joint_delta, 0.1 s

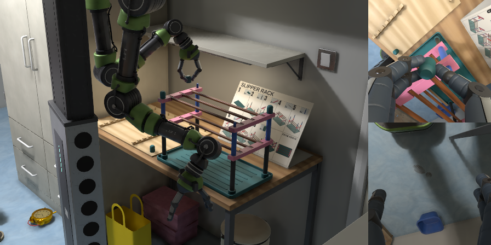R joints 53 -20 97 -31 -102 -52, 153 -407 79, 0 0 -100, 100 0 0, 126, tips 0 -75 146, 12 74 147, -12 74 147. L joints 3 -3 126 21 -88 152, 467 202 334, 0 0 -100, 86 -51 0, 11, tips 0 14 144, 12 -15 146, -12 -14 146. Torso joints 839. Base. Camera -502 -1652 1007, 42 82 -39, 89 -45 0

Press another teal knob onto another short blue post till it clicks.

Ri500500500m500500500 L464523513476477544489t500479489i500520491m500520491 B500500500
